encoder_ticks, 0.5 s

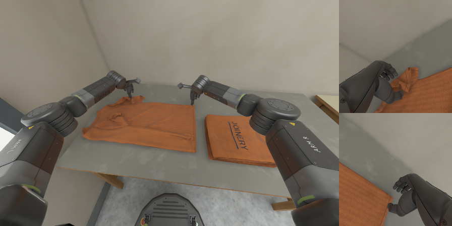R joints 83 18 -91 56 -126 57 -125, 693 -129 73, 1 0 -100, 100 -9 1, 42, tips 15 18 124, 21 76 126, 4 75 125, -12 76 122, -28 78 109. L joints 79 31 -78 53 53 -50 39, 723 292 95, 10 2 -99, -98 -14 -10, 44, tips 15 -17 124, 21 -76 125, 4 -76 125, -12 -77 122, -28 -79 109. Torso joints 287. Base. Head 2 44. Camera 99 4 577, 68 2 -73, 4 -100 0
2995,2253,1012,2686,620,2694,626,42,15,18,124,21,76,126,4,75,125,-12,76,122,-28,78,109,2949,2404,1156,2649,2648,1476,2489,44,15,-17,124,21,-76,125,4,-76,125,-12,-77,122,-28,-79,109,287,0,0,2048,2071,2549

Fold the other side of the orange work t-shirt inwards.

2984,2193,1016,2578,637,2653,572,42,15,18,124,21,76,125,4,76,125,-12,76,121,-28,77,110,2942,2403,1163,2621,2668,1487,2455,44,15,-17,124,21,-76,125,4,-76,125,-12,-76,122,-28,-79,109,287,0,0,2048,2069,2549
